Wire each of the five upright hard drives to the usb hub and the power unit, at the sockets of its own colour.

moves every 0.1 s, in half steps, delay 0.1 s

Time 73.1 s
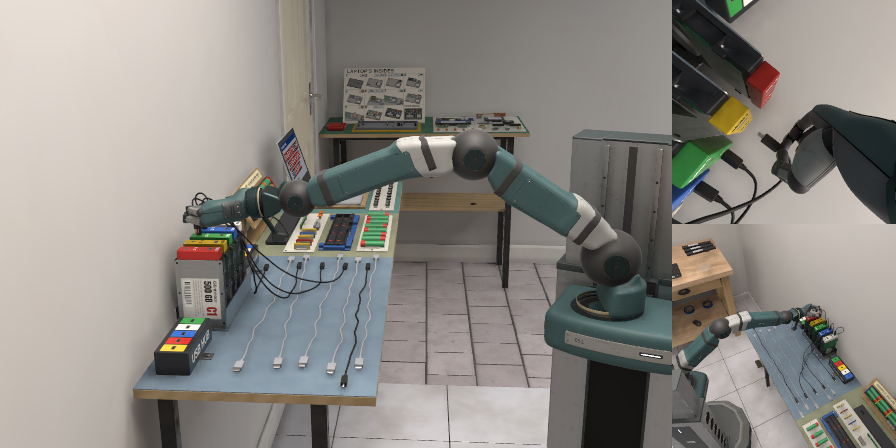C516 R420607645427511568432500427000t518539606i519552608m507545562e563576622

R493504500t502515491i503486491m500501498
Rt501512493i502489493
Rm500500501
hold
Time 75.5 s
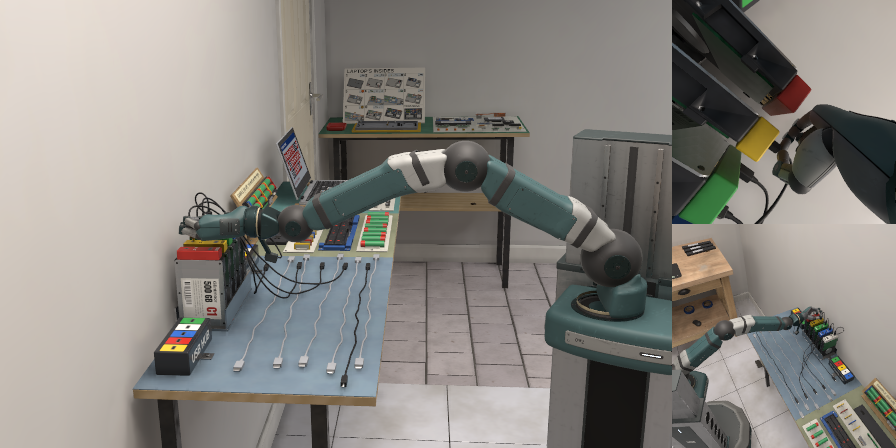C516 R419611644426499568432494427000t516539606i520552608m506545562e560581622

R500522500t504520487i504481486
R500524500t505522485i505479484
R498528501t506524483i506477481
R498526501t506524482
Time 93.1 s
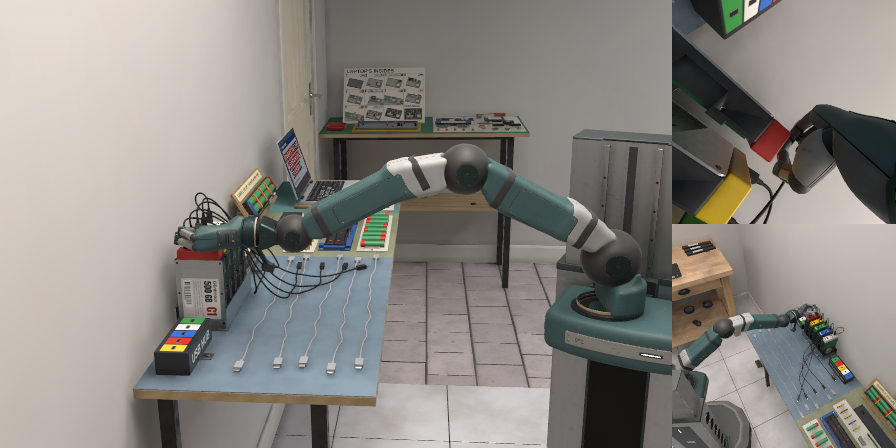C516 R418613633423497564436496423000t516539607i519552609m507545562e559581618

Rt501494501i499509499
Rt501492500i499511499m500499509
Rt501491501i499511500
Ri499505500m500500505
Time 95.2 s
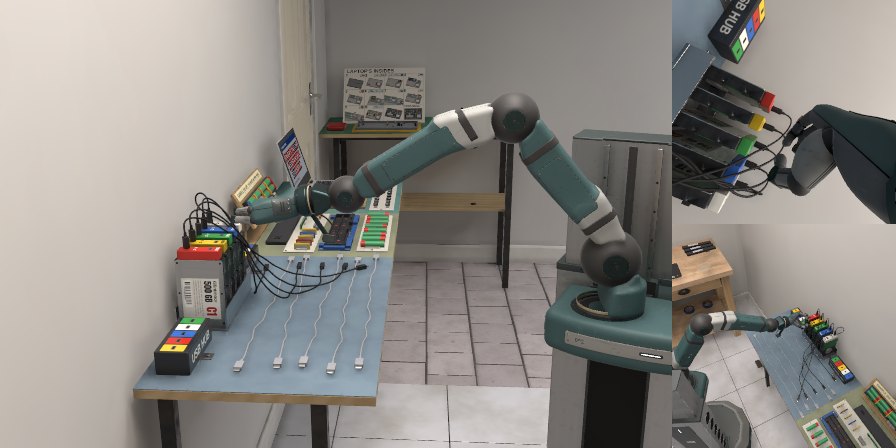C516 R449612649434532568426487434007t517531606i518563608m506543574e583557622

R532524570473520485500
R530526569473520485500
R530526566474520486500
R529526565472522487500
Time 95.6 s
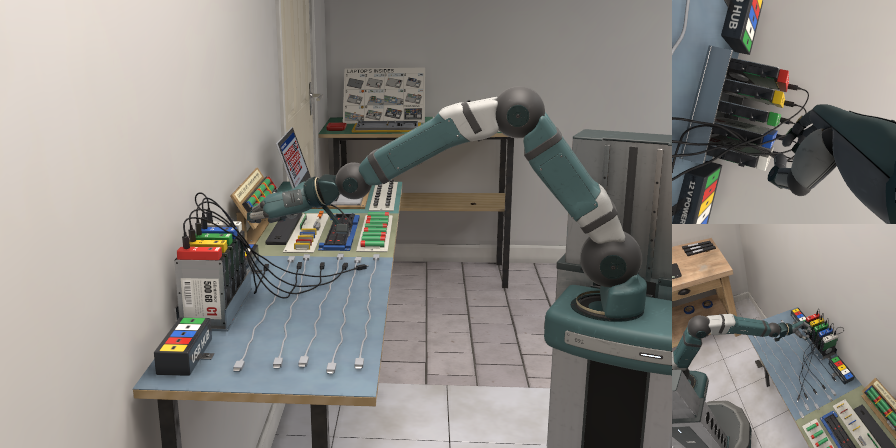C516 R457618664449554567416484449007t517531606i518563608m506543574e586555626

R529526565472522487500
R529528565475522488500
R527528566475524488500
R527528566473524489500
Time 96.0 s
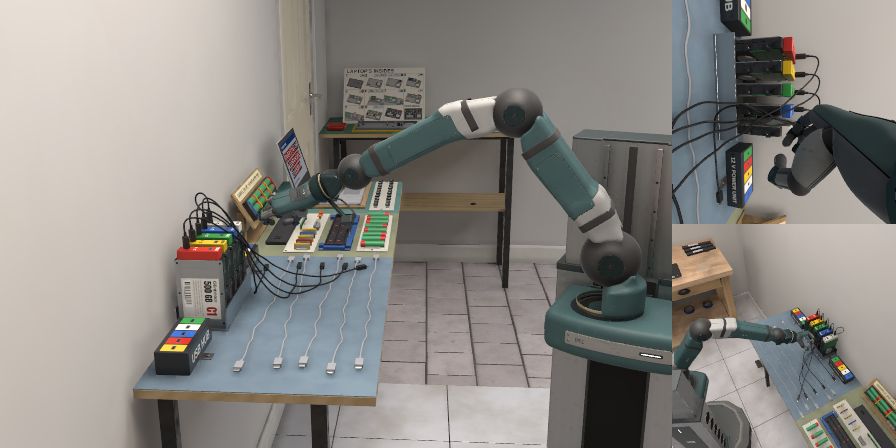C516 R464624678465571562407484466007t517531606i518563608m506543574e585556631

R529526565474524491500
R529528565476526490500
R527530566476526490500
R529536568477526491500
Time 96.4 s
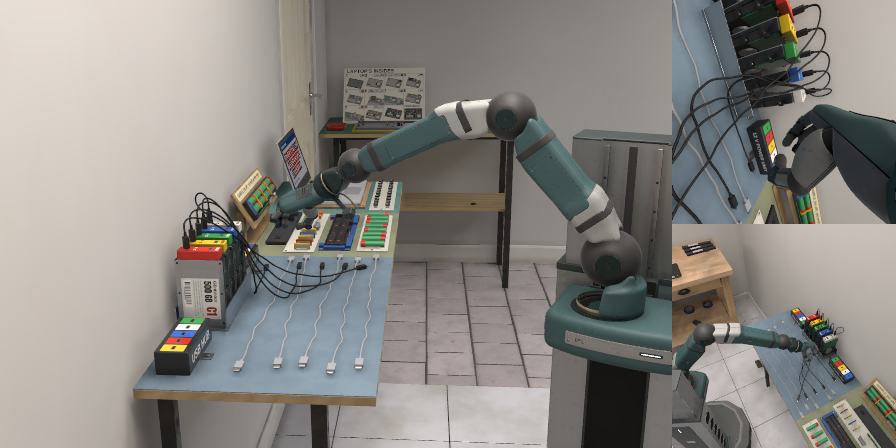C516 R470631691482584551402487487007t517531606i518563608m506543574e584559637

R529540568478528493500
R529544568477528494500
R526548567478528493500
R522550562481524493500
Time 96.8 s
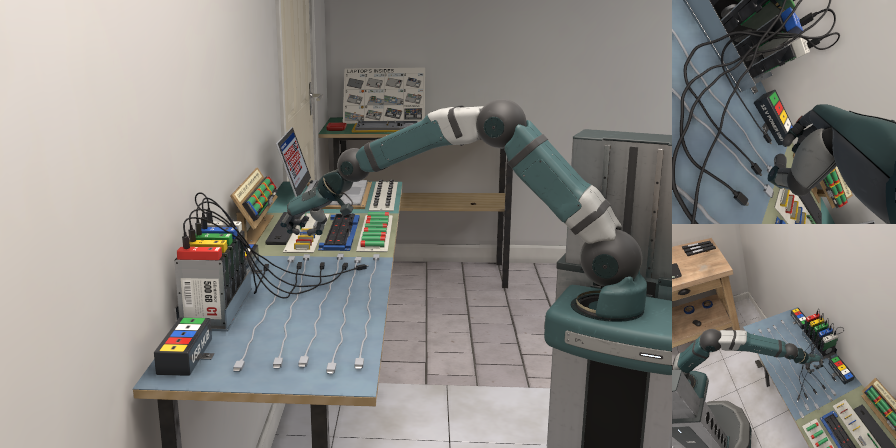C516 R477640705496593537401492510007t517531606i518563608m506543574e580564644

R520546554484522494500
R517534539488516496500
R511520524493508497500
R506510513497504499500
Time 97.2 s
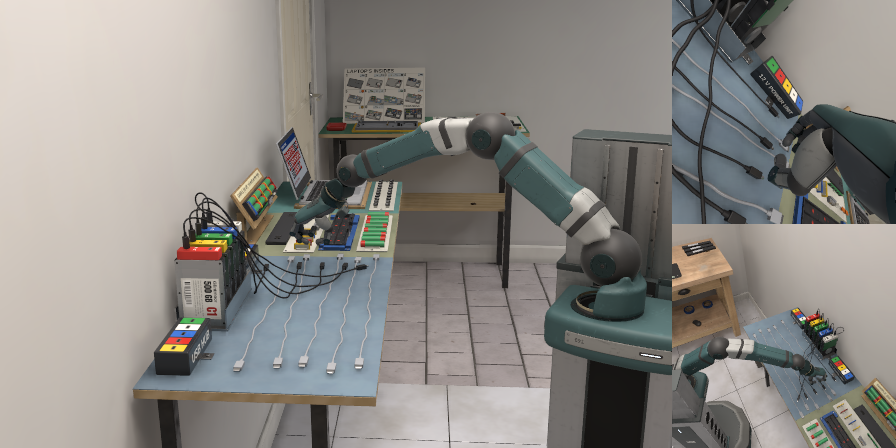C516 R481650716506597525404499526007t517531606i518563608m506543574e577572651

R503506508
hold
R501500502500500500500
hold
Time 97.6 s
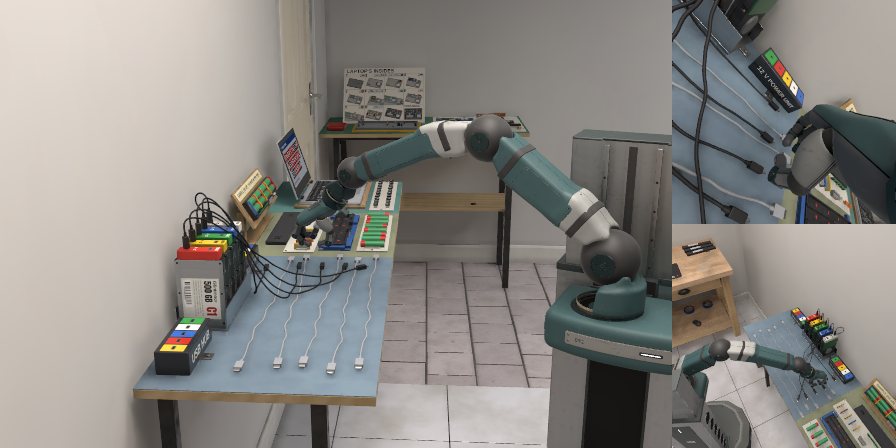C516 R482651717507597524404500528007t517531606i518563608m506543574e577573653

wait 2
R513512487
R525526476
R520540479
R509548492
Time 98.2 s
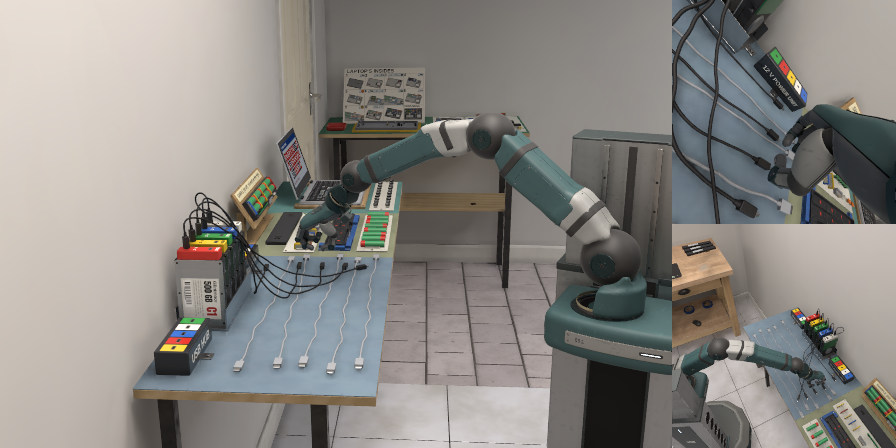C516 R485654715507597524404500528007t517531606i518563608m506543574e578571651

R502546499
R500532500
R502528499
R500524500
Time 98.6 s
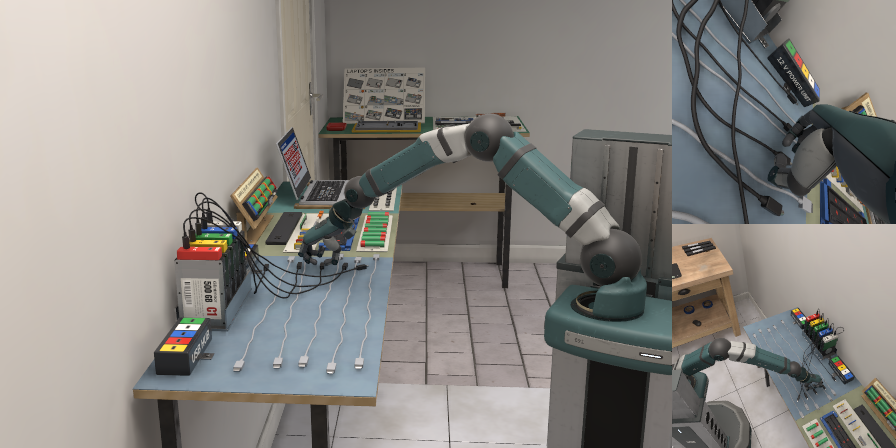C516 R486663714507597523404500528007t517531606i518563608m506543574e577573652

R500514500
hold
hold
Rt500504500i500495500
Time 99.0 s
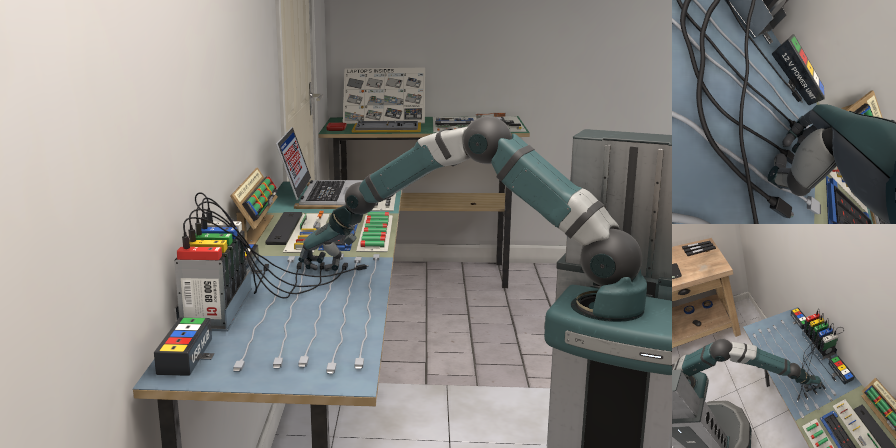C516 R486666714506597524404499528007t517531606i518563608m506543574e576574653

hold
Rt500504500
Ri500495500
Rt500502500
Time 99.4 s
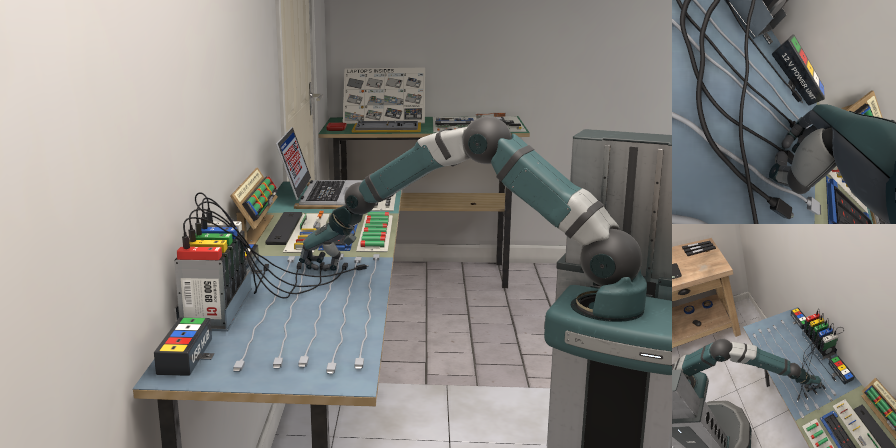C516 R486666714506597524404499528001t518535606i518559607m506543574e576574653

Ri500495500
Rt500497500i500495500
hold
Ri500495500
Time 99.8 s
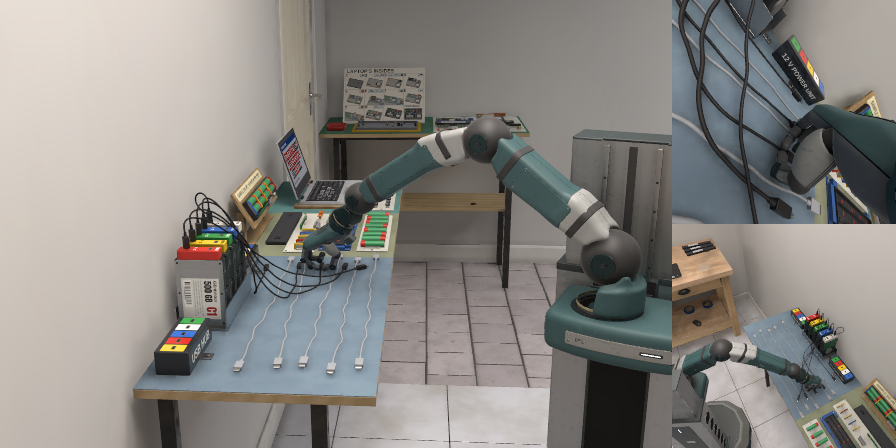C516 R485666714506597524404499528000t517535606i519555608m506543574e576574653

Rt500502499i500499499m500500499
Rt501505498i501498498m500500497
Rt501506498i501497498
Rm500500497
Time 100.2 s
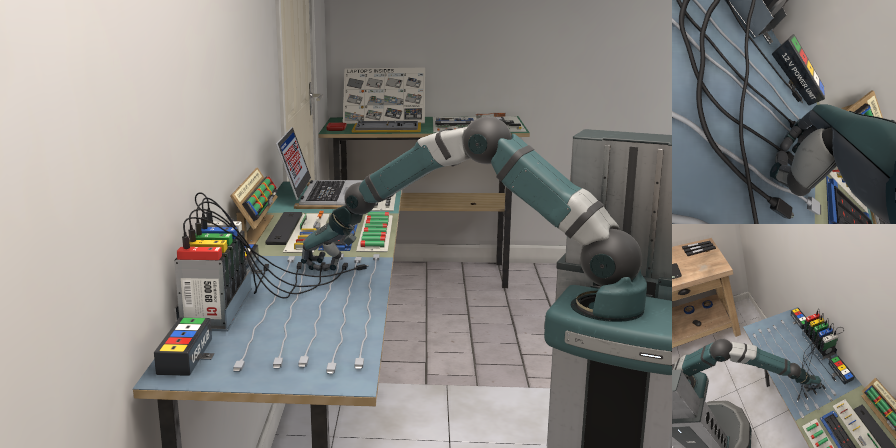C516 R486666714506597524404499528000t518536605i519554607m506543573e576574653

Rm500500497
Rt500503499m500500497
Ri500496498m500500497
Rt500504498m500500497
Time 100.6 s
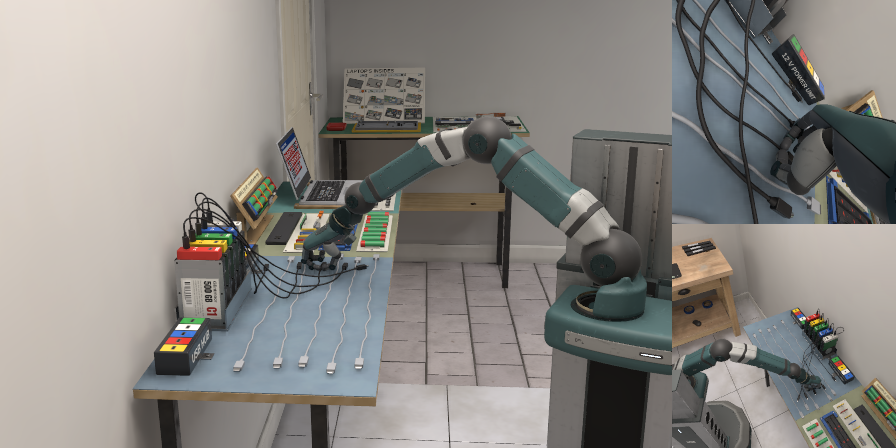C516 R486666714506597524404499528000t518537605i519554607m506544569e576574653

R502500499t501506497i501494497m500500497
R500486500t502513493i503487493
R500468500t502518489i504483488m500501498
R497452499498504501500t502515492i503486491m500501498
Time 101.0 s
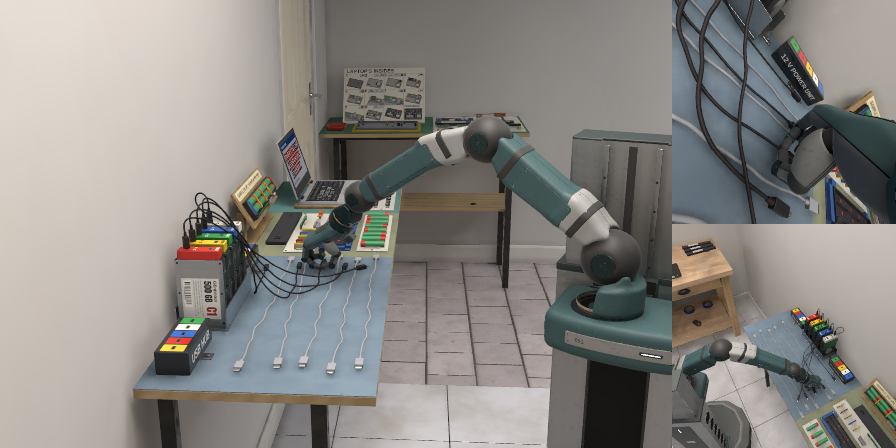C516 R486664714507597523404500528000t518538605i519552607m506544566e576573653

R493444497496508505500t501511494i502489493m500500497
R487446494493514514500t501510495i502490494m500501497
R484448494490522521500
R484454494488526525500
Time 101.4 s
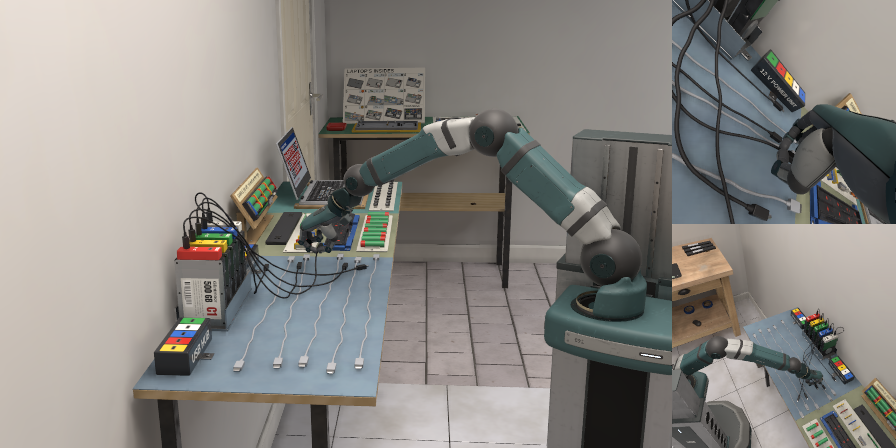C516 R483653713501598519407494536000t518539605i520553608m506545563e579570650

R486458493488524525500
R486462493486524526500
R484460494486524526500
R487464494485522524500
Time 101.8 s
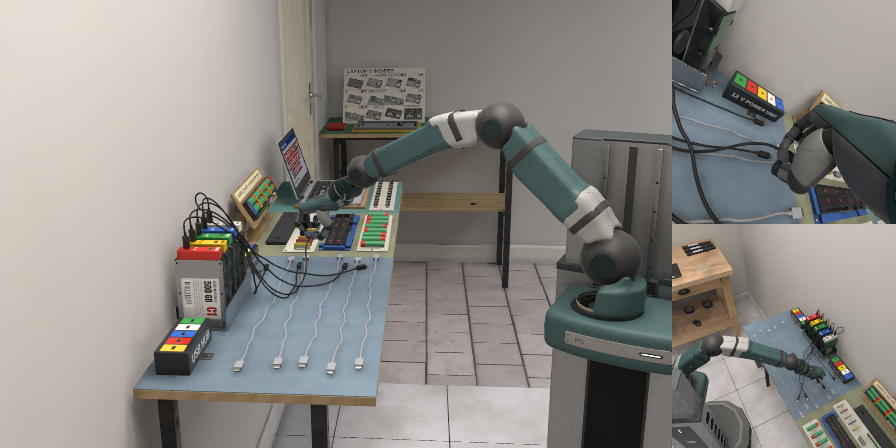C516 R479644711485598510418482554000t518539605i519553608m506545562e582566648

R487466494485522527500
R484468494483522528500
R483468492483520528500
R481470493483520528500
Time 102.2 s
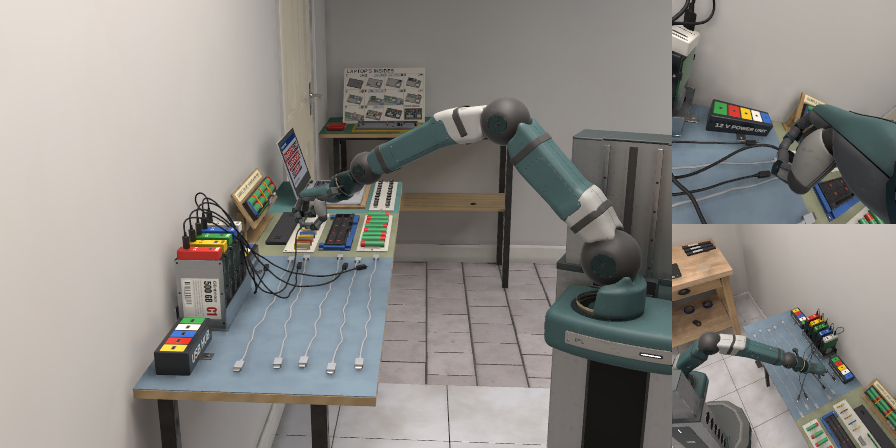C516 R475636710466594503433474570000t518539605i519553608m506545562e584563646

R480474492482518527500
R477478491482516527500
R476480492481516529500
R474484491481516529500
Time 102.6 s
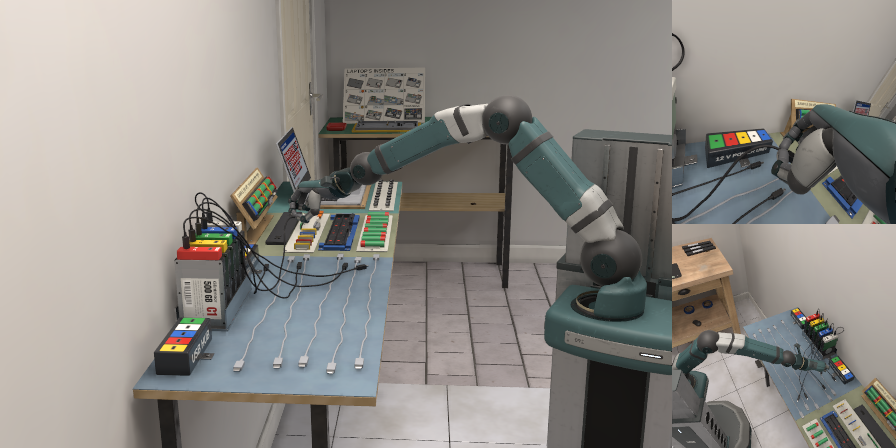C516 R470630708447585496449472581000t518539605i519553608m506545562e584562645

R472488490478514529500
R467494491478514529500
R467498491478512529500
R466504489478510529500i502489493m500500501
